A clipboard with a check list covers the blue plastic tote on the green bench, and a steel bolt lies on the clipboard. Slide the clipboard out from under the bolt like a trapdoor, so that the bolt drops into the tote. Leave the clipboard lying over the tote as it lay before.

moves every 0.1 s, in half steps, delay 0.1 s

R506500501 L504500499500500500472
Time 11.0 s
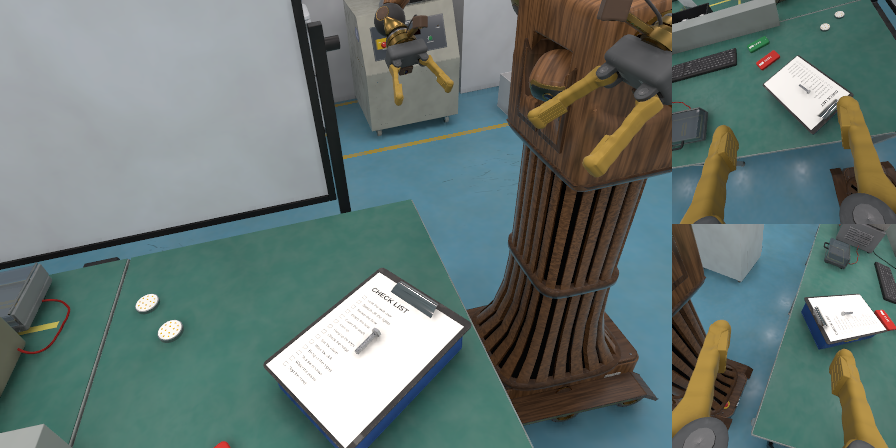C539 R534603473523551417404499473100e565522559 L556573363424564487482499598100e645587334

L499504506499504498500
R503498501 L491518511497508495500
R503498501 L477542523492514491500
L465566533486522486500
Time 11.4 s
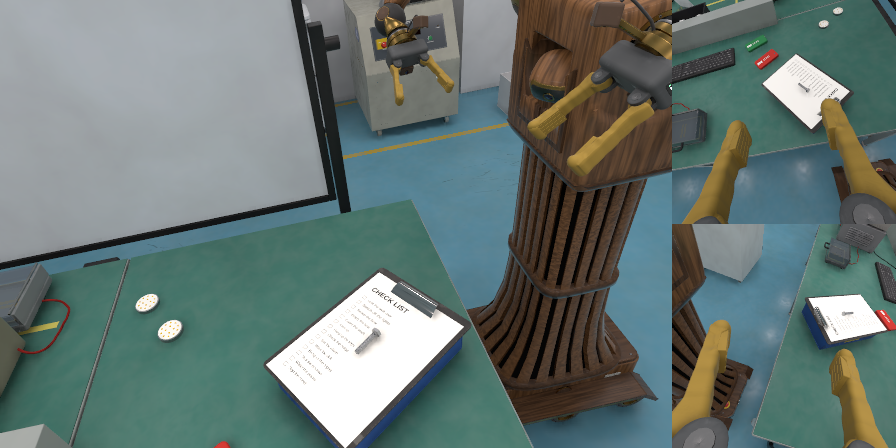C539 R534603473523551417404500473100e565522559 L553577364425566489486501599072e645587334

L453586541483528482500
L446598546481532479500
L444606549480534477500
L442608551480536477500
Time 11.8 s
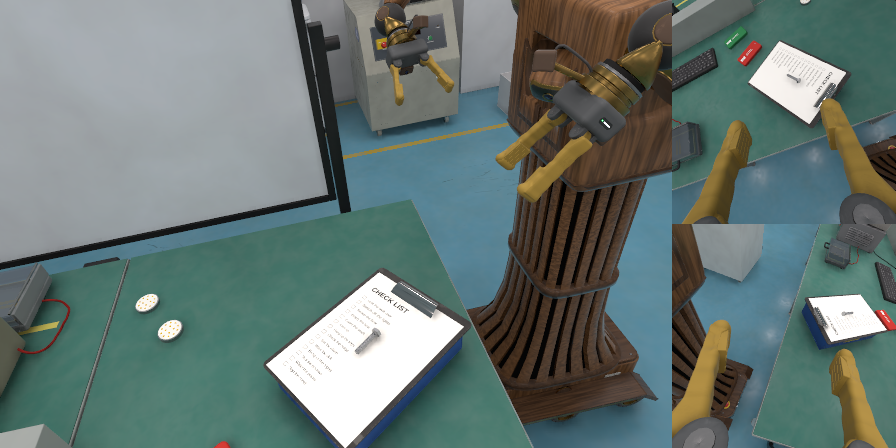C539 R535603473523551417404499473100e565522559 L545591371431572493502511599072e642583333

L444610549480536477500
L445610547480536477500
L446612546480534477500e372418518
L450614543480536477500e361426530
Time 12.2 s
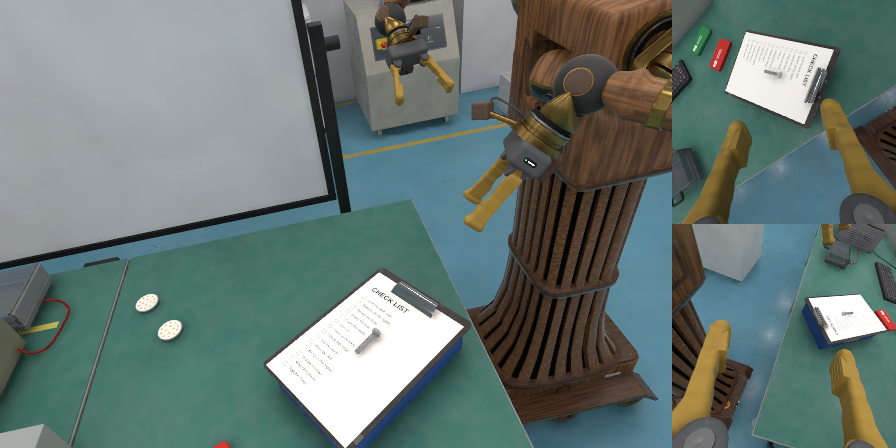C539 R535603473523551417404499473100e565522559 L534610379441581497525522594072e631570333

L451616542480536477500e352446538
L453618538480536477500
L458622535478536478500
L465624531478536478500
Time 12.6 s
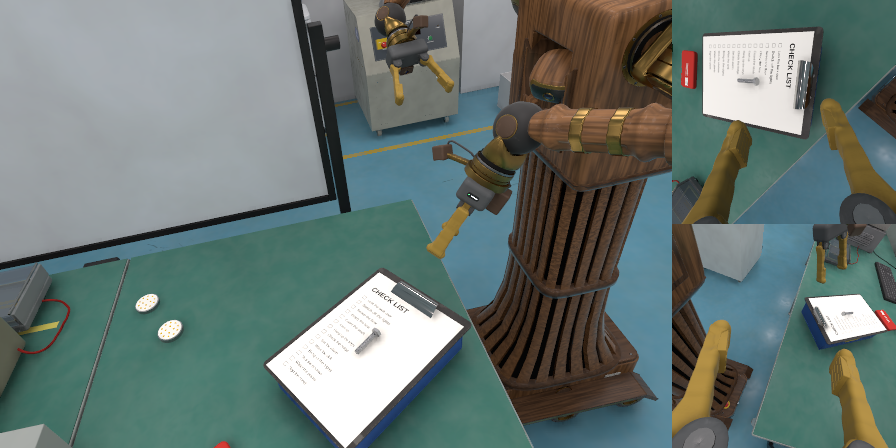C539 R534603473523551417404499473100e565522559 L524633387454589497550528582072e605559340

L475616524481534479500e372512561
L485602517482530481500e392524555
L493578512486524486500
L499554506491518489500
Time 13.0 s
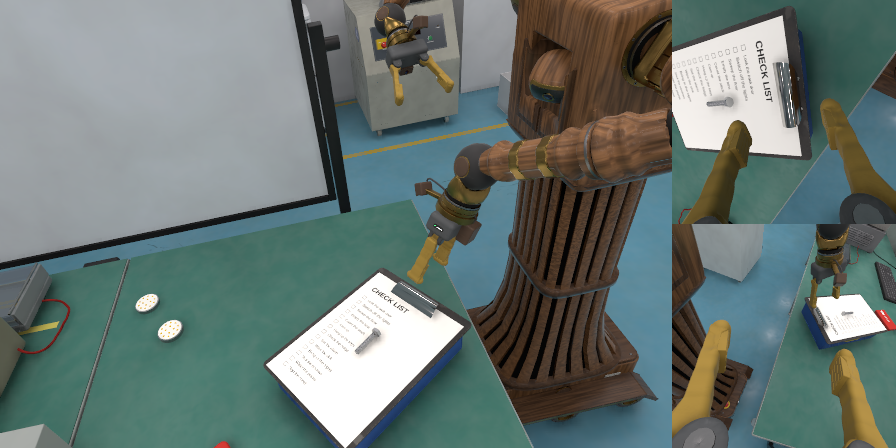C539 R534603473523551417404500473100e565522559 L520650390464593495566530569072e592560346

L502530503494512494500
L504514499
hold
hold
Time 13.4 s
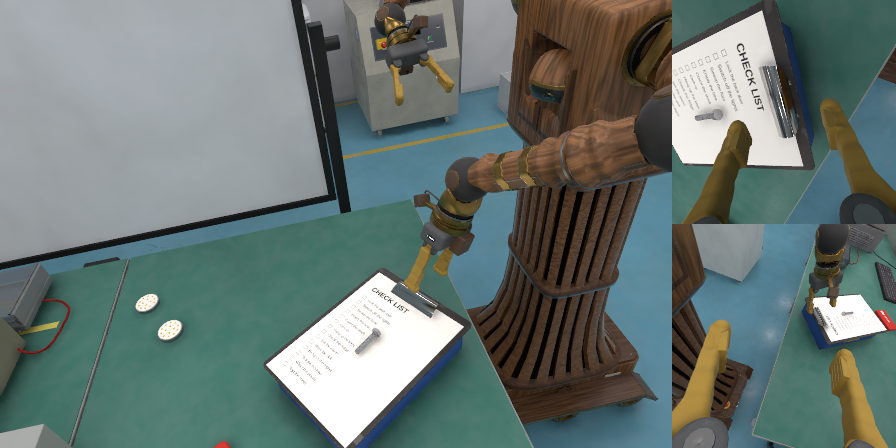C539 R534603473523551417404500473100e565522559 L520656391467594494572530563072e586562349

hold
hold
hold
L508498502
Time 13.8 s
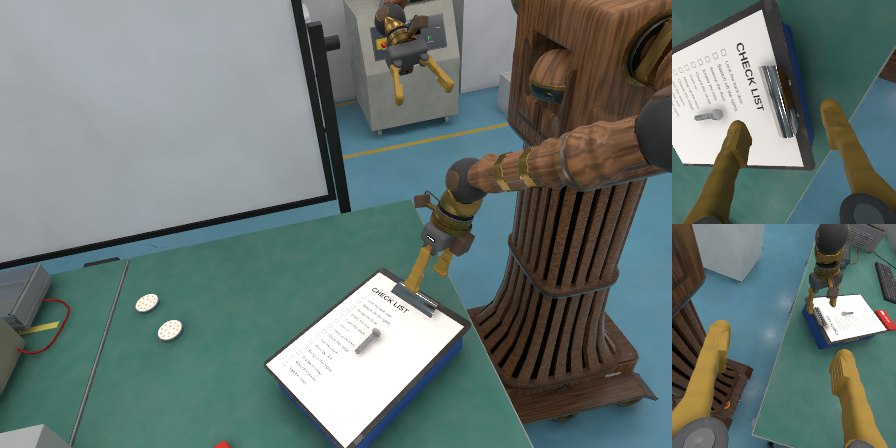C539 R534603473523551417404500473100e565522559 L520656391467594494572530563072e586562349

hold
hold
hold
L504500499
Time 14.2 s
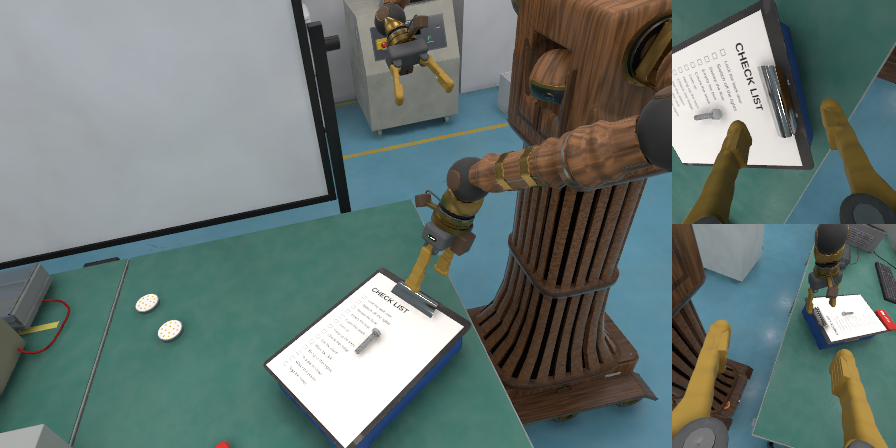C539 R534603473523551417404500473100e565522559 L520656391467594494571530563072e587562349

L498510501
L493524500
L487540499499500498500
L486546497
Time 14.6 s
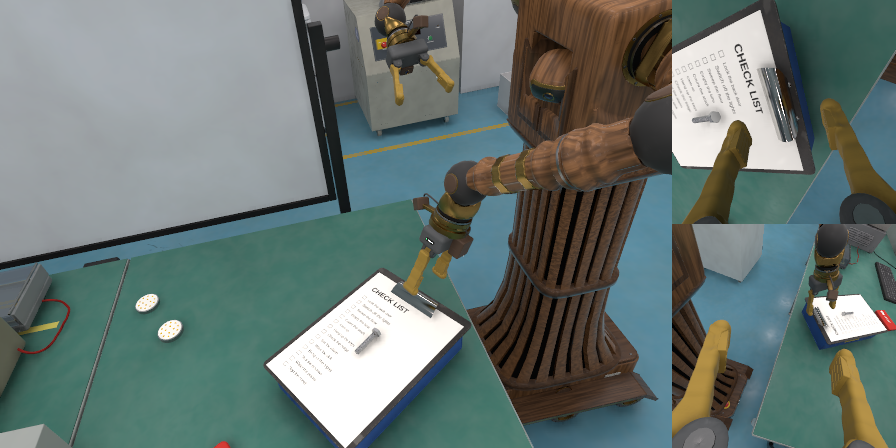C539 R535603473523551417404500473100e565522559 L519658391467594494572530563072e585563350

L489544498e458534528
L492536498e465534523
L494526499e472530519
L499516498
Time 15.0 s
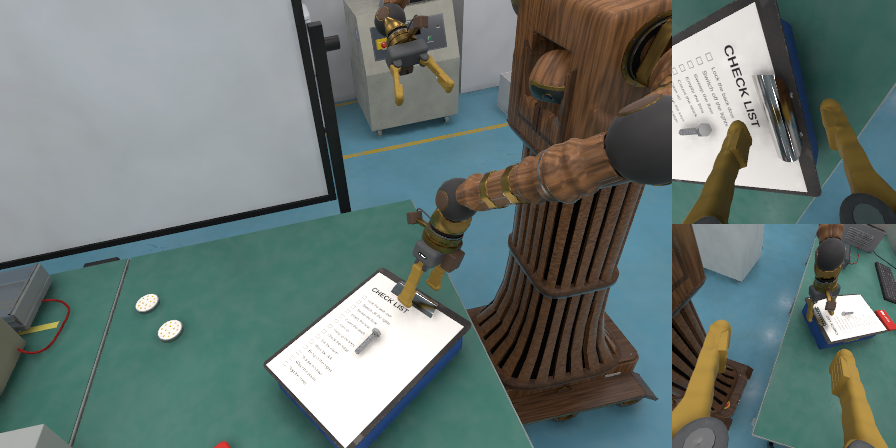C539 R535603473523551417404500473100e565522559 L516666390468594493572529563072e581568352

L502508499
hold
hold
L506498501500500500460
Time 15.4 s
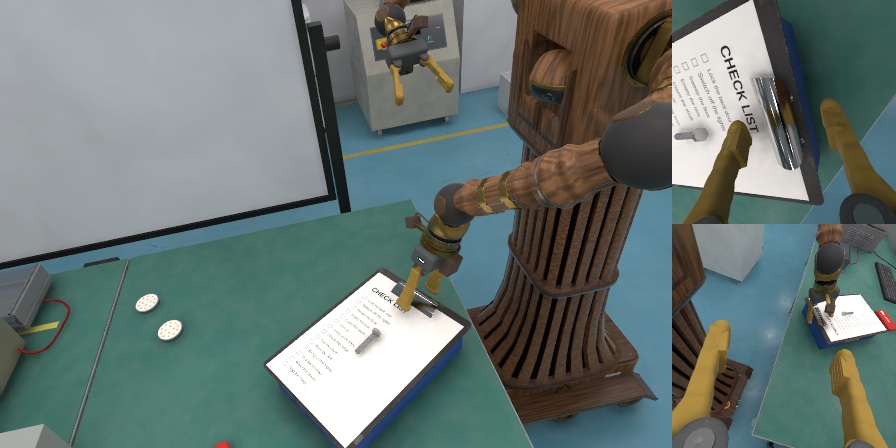C539 R534603473523551417404500473100e565522559 L515668390467594493572529563072e580568353

L506498501500500500460
L504500499500500500460
L504500499500500500460
L506500501500500500460
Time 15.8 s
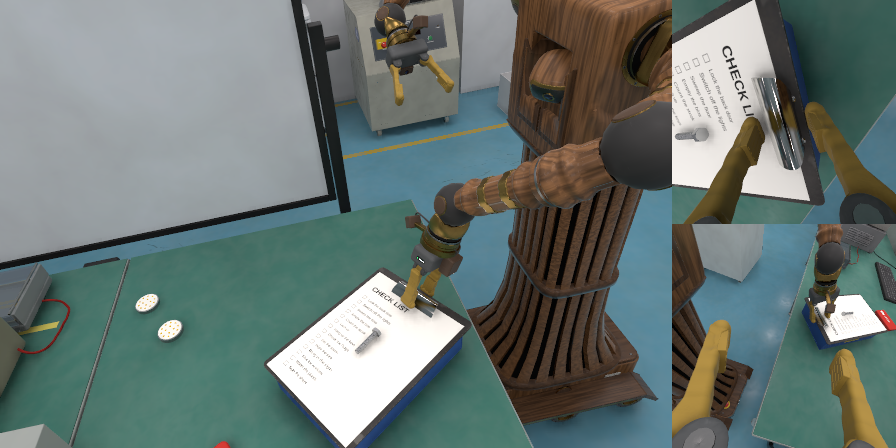C539 R534603473523551417404500473100e565522559 L515668390467594494572529563043e580568352

L506500501500500500490
L506500501499500498490
L506500501499500498490
hold
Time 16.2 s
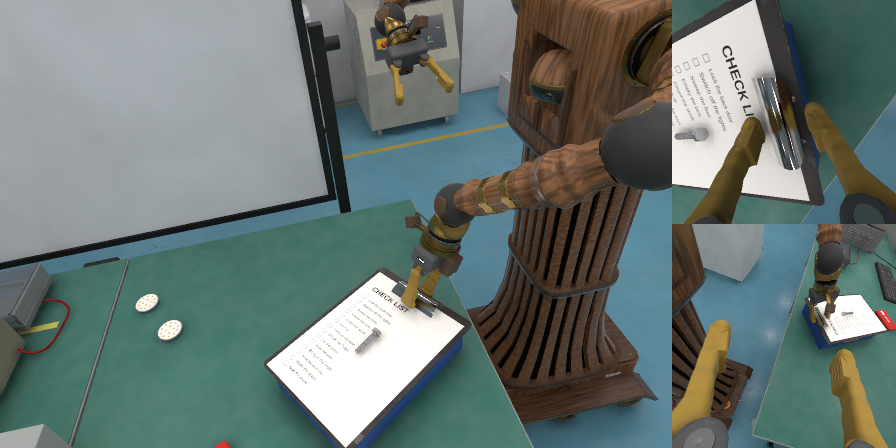C539 R534603473523551417404500473100e565522559 L515668390467594494571529564043e580568352

L506500501500500500500
hold
hold
hold
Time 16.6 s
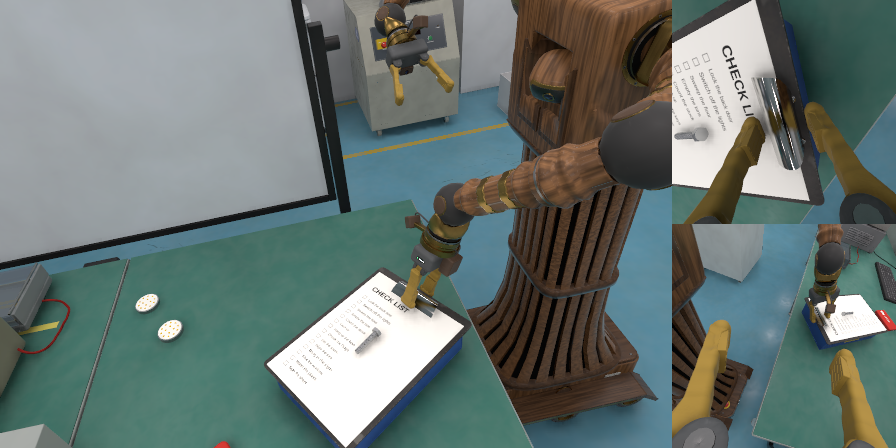C539 R534603473523551417404500473100e565522559 L515668390467594494571529564043e580568353

hold
Le473496525
Le463474539
L507500500e451452559
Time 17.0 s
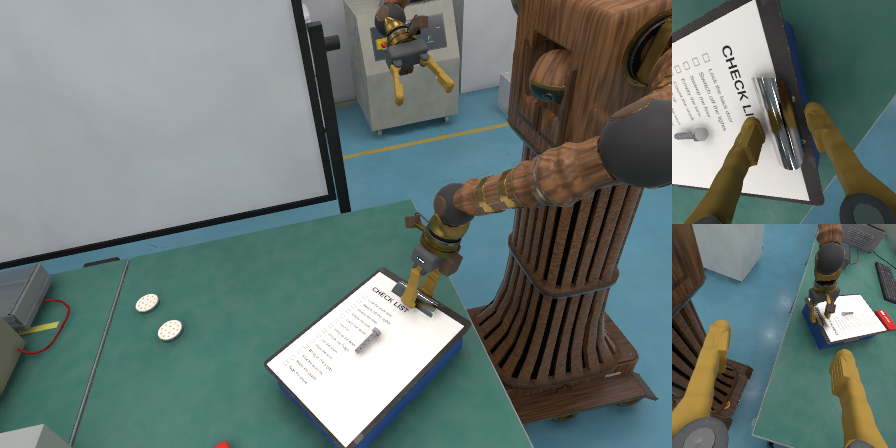C539 R535603473523551417404500473100e565522559 L515668390467594494571529564043e579566354

Le444444574
L509502499e441444585
L512502499497500499500e441450592
Le443456598
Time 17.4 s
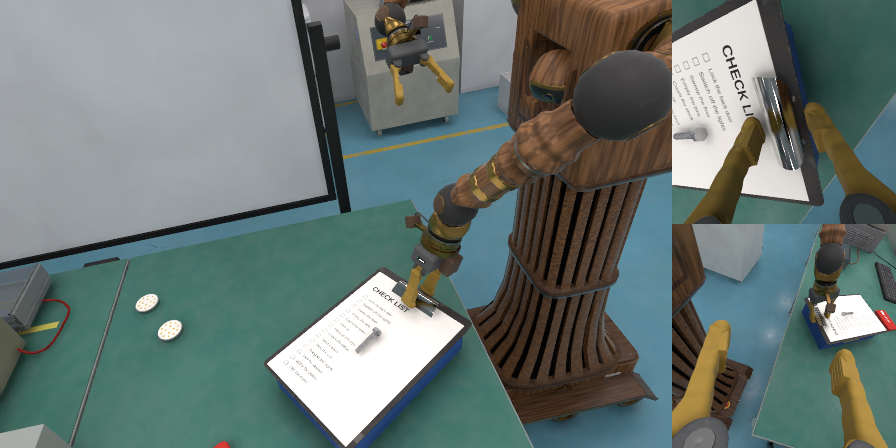C539 R535603473523551417404500473100e565522559 L515668390467594494571528564043e574557361

L513504498e445464604
L511504498497500499500e447472608
Le450482608
L509504496e454490603
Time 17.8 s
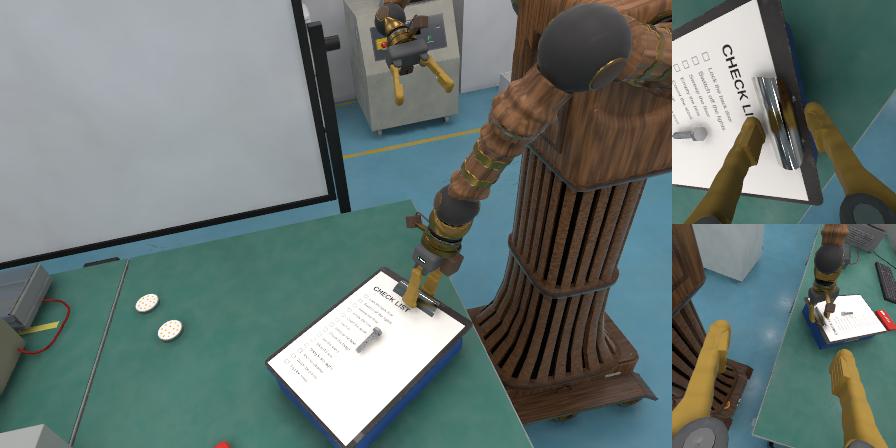C539 R535603473523551417404500473100e565522559 L516668390468595494571528564043e568548375

Le458498595
L505502497e463504585
L506492498499500498500e469500583
L507478500504500495500
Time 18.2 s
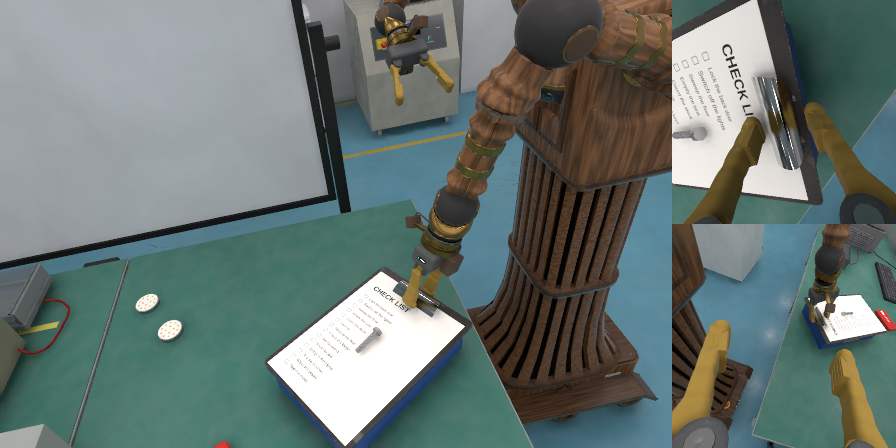C539 R535603473523551417404500473100e565522559 L516667390468595494572528564043e564544387

L512458504509500489500
L514438507514500486500
L521428517515500483500e492472625
L531424525515500483500e501476605
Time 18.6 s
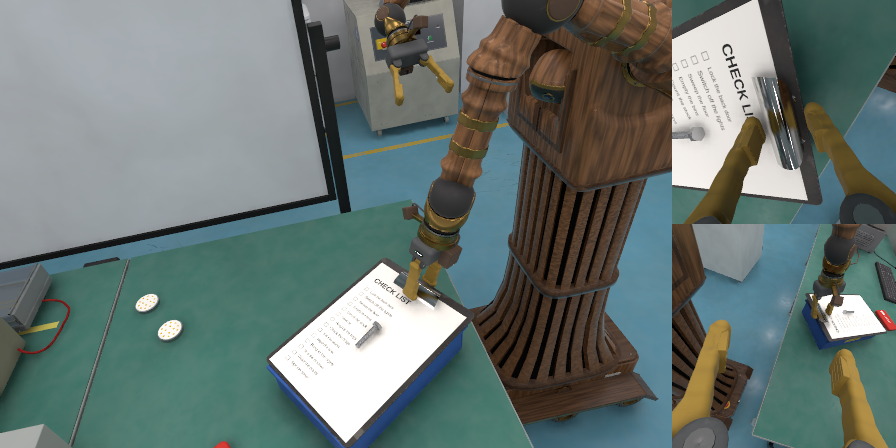C539 R534603473523551417404500473100e565522559 L517660391476597501573517566042e564538398

L550432539512500485500e508476581
L566444552509500489500
L578458566509500492500
L586472575507500493500
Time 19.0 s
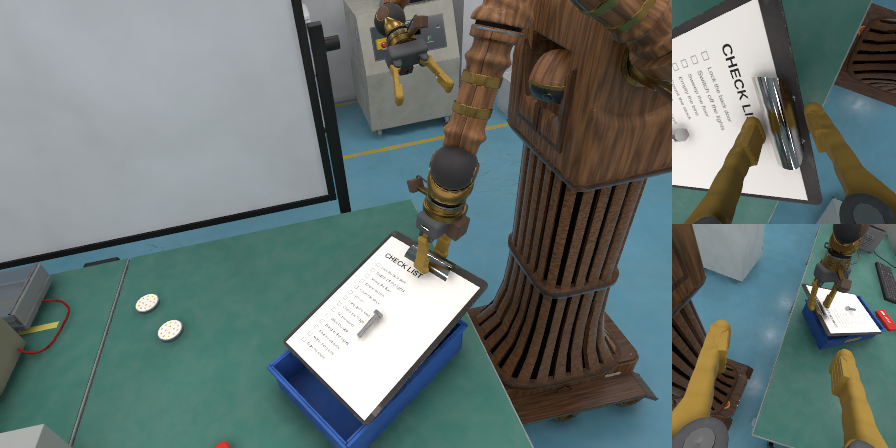C539 R534603473523551417404500473100e565522559 L527649400486599510575504567042e570526413

L586480575
L583486570503500498500
L571488559503500498500
L554492545503500498500
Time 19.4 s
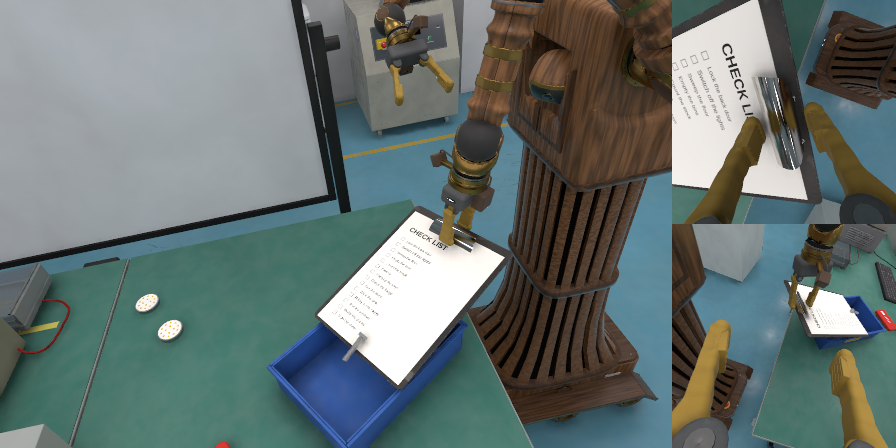C539 R534603473523551417404500473100e565522559 L539646411488599512575501567042e575521415

L536494529
hold
L511498505
hold
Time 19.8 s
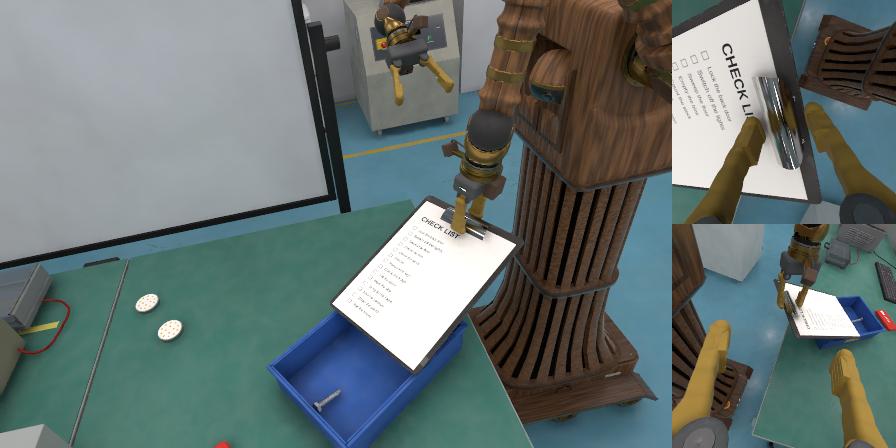C539 R534603473523551417404500473100e565522559 L544645416490599513575499567042e578518415

hold
hold
hold
L494508492496500505500
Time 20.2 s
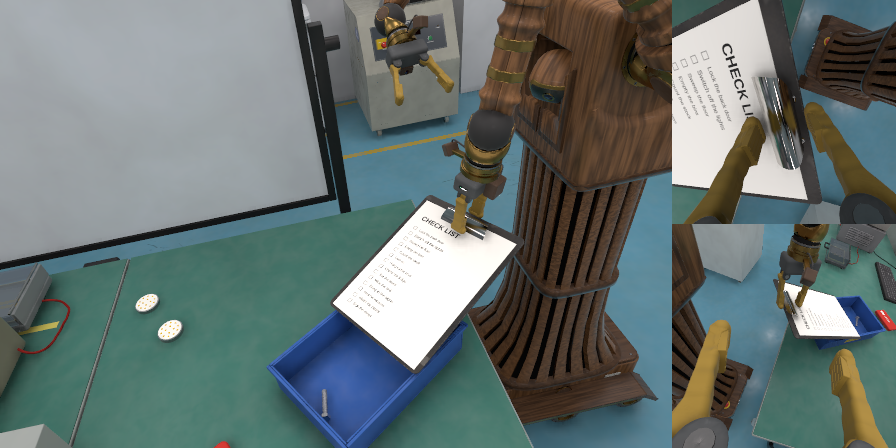C539 R534603473523551417404500473100e565522559 L544645416490599513575499567042e578518415

L481518479493500507500
L464532461489500512500
L449546445487498516500
L438554436483498518500
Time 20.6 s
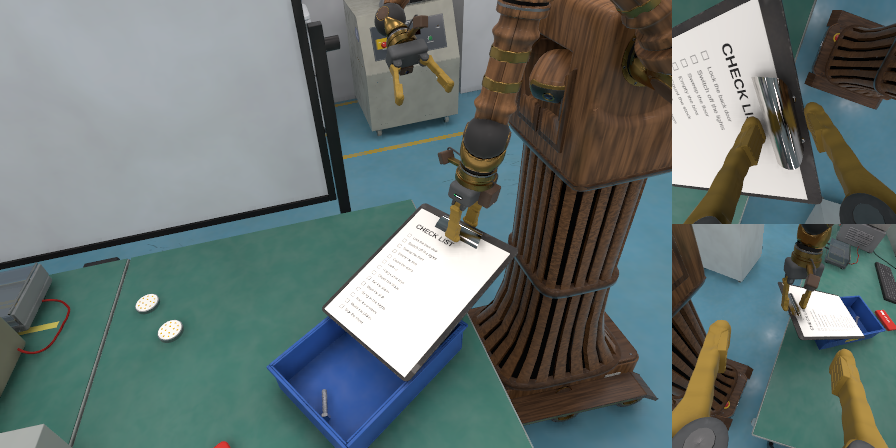C539 R534603473523551417404499473100e565522559 L540648412486599509575504566042e576520411

L433560429483498518500
L431562426482500519500
L432560427483500518500
L438554433485500517500
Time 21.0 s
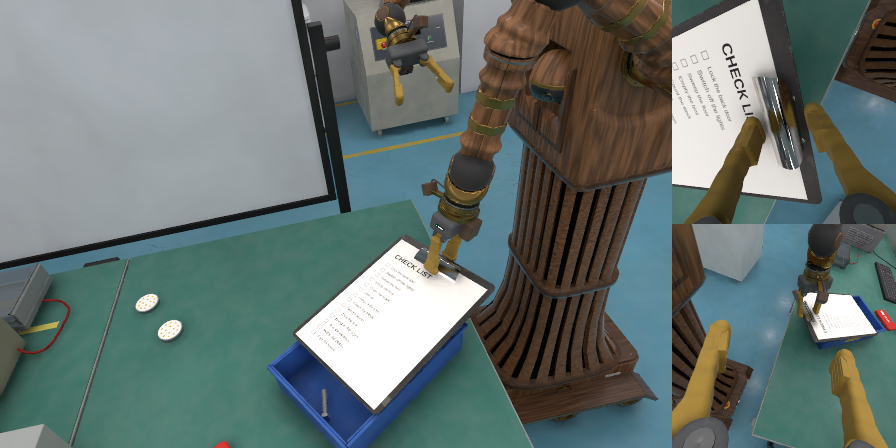C539 R534603473523551417404499473100e565522559 L525660399475597500573519565042e567535393

L448544443487498516500
L465532458489498512500
L479522473491500508500
L493512486
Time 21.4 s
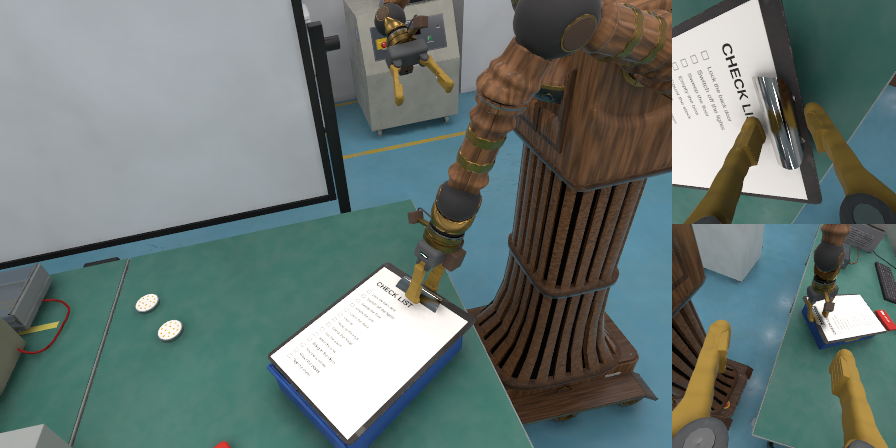C539 R534603473523551417404500473100e565522559 L517667391469595494572527564042e565542387

hold
hold
hold
L508502497500498500530
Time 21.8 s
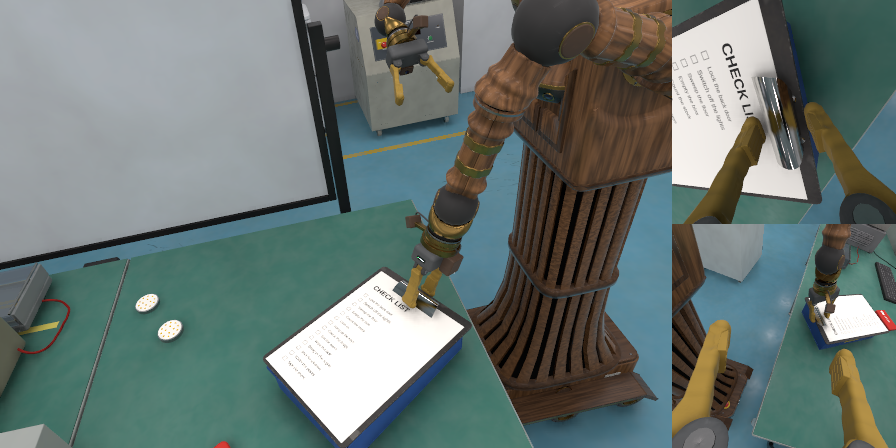C539 R535603473523551417404500473100e565522559 L516667390468595493572529563042e564544387

hold
hold
hold
hold
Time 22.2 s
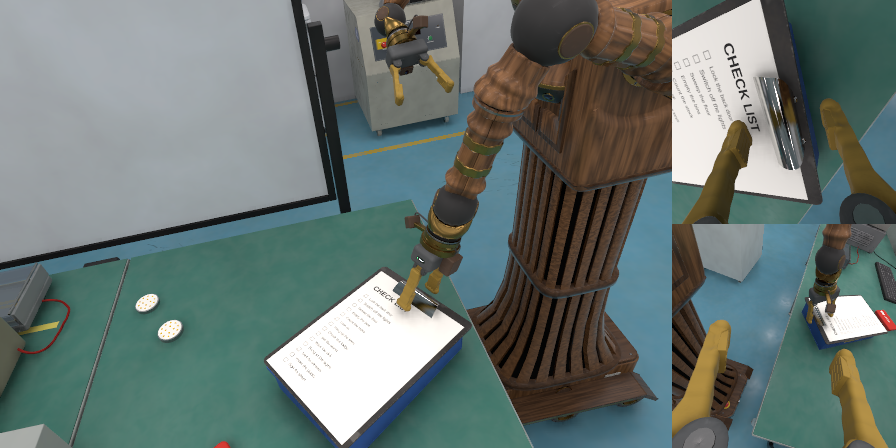C539 R534603473523551417404500473100e565522559 L515668390468595493571529564072e564544387

hold
L511500498500500500500
L516484499
L523464502
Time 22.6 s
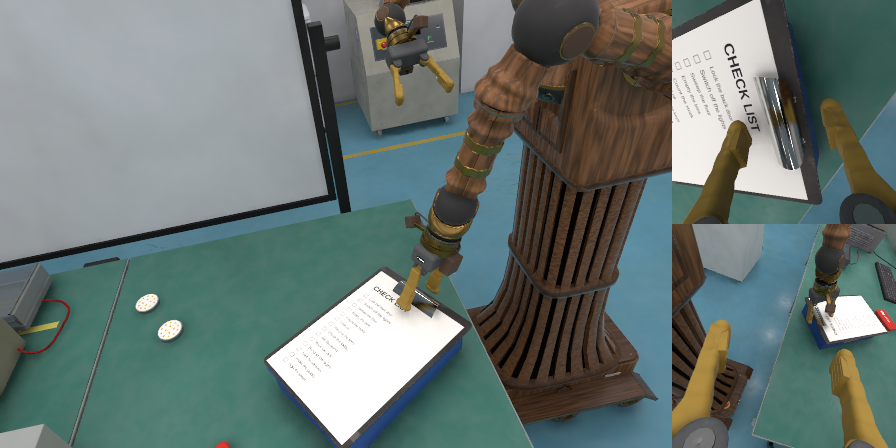C539 R534603473523551417404500473100e565522559 L516667390468594493572529564072e565543386

L537434504
L549412508
L560400508
L565402507
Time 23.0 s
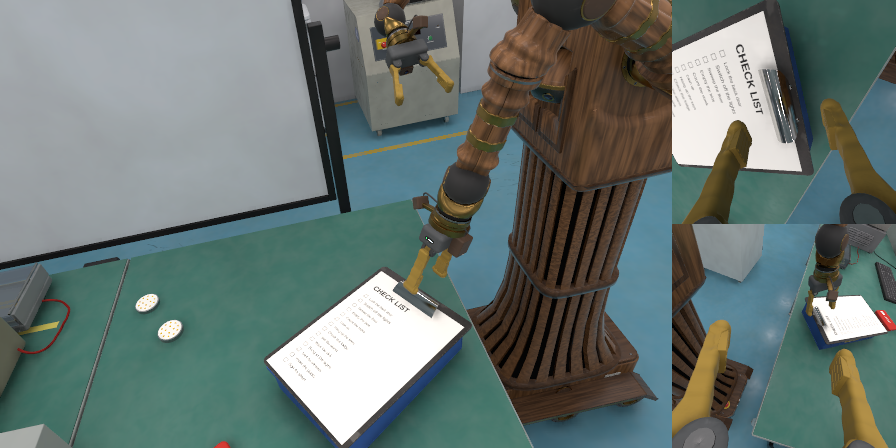C539 R534603473523551417404500473100e565522559 L521655392467594494572529563072e569534388

L557424505
L544450504
L527476501
L516492499
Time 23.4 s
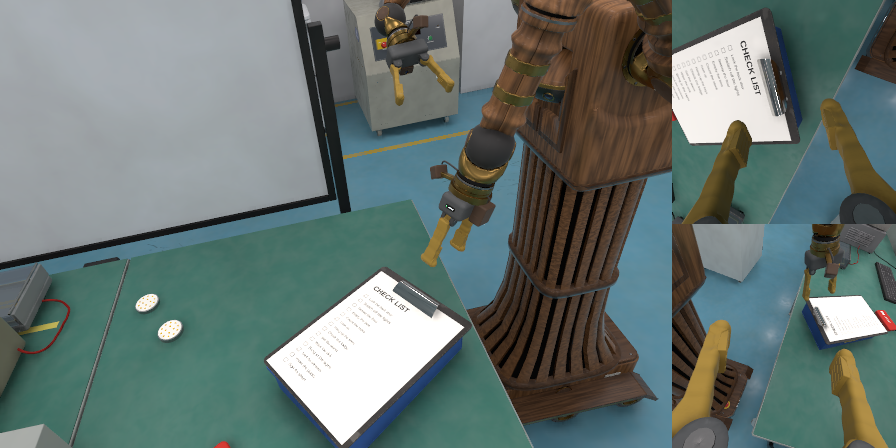C539 R535603473523551417404500473100e565522559 L529642393467594493572529564072e581519394

hold
hold
hold
hold
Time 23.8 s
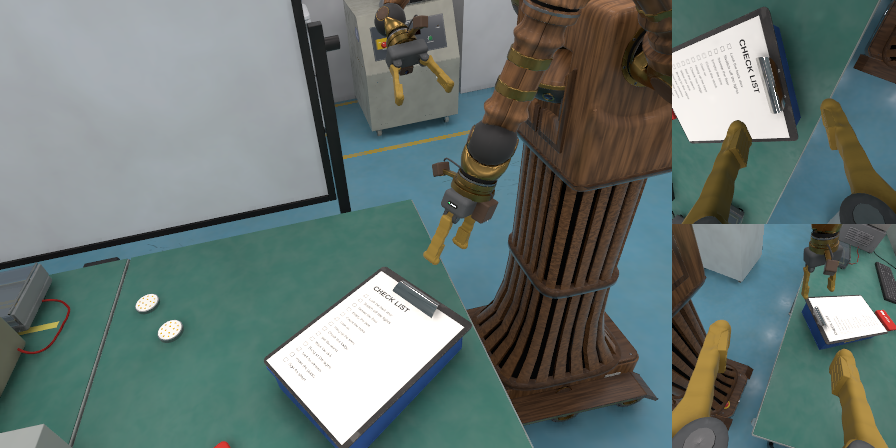C539 R534603473523551417404500473100e565522559 L529642393468594493572529564072e581519395

hold
hold
L508504497
hold
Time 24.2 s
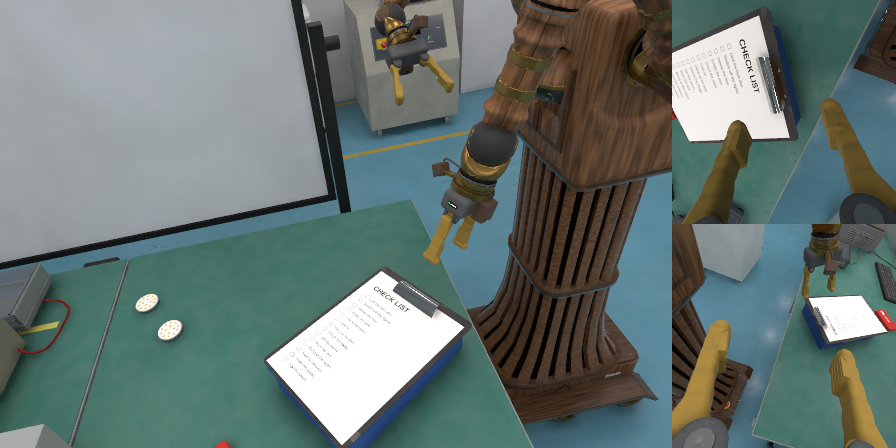C539 R535603473523551417404500473100e565522559 L529642393468594493572529564072e581519395

hold
hold
hold
hold
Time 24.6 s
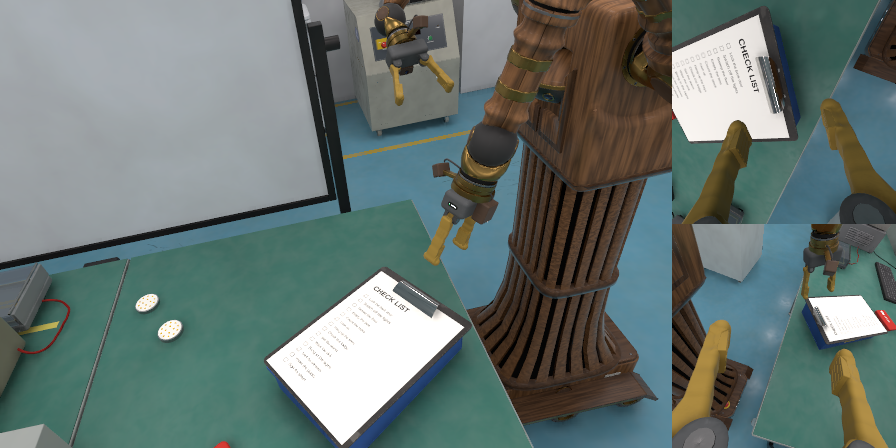C539 R534603473523551417404500473100e565522559 L529642393468594493572529564072e581519395

hold
hold
hold
hold
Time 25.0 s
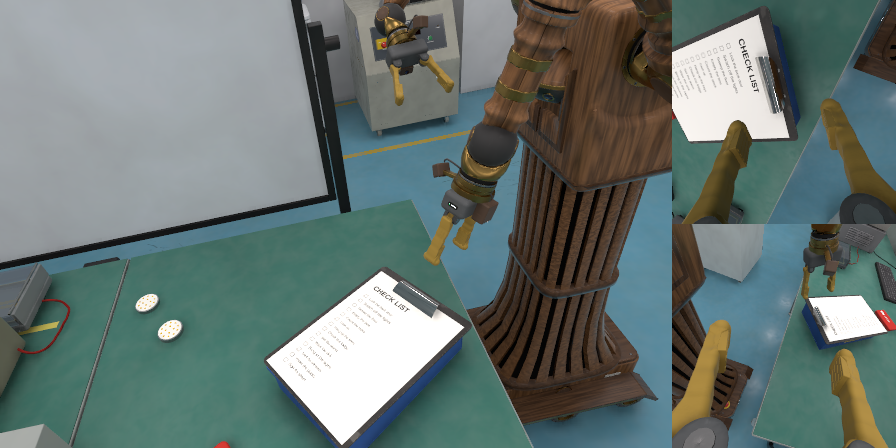C539 R534603473523551417404500473100e565522559 L529642393468594493572529564072e581519395

hold
hold
hold
hold
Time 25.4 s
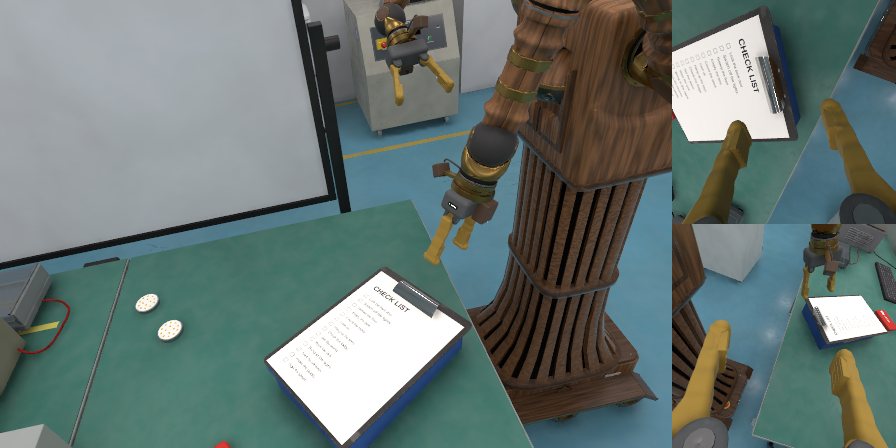C539 R534603473523551417404500473100e565522559 L529642393468594493572529564072e581519395

done
